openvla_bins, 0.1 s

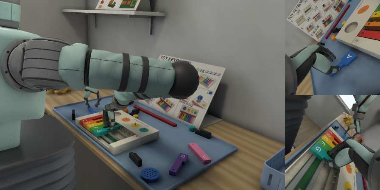R -133 123 958, -7 95 32, -60 -29 75, 18, tips 12 24 105, 18 54 106, 3 55 105. L -242 49 1168, -4 95 31, -89 11 -44, 25, tips 13 -20 104, 18 -58 105, 3 -58 106. Base. Camera 474, 4 -95 -32

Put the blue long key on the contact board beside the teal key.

129 123 125 126 129 127 65 128 128 128 128 127 128 128 128 128 128 128 128 128 128 128 81 128 128 128 128 128 128 128 128 128 128 128 128
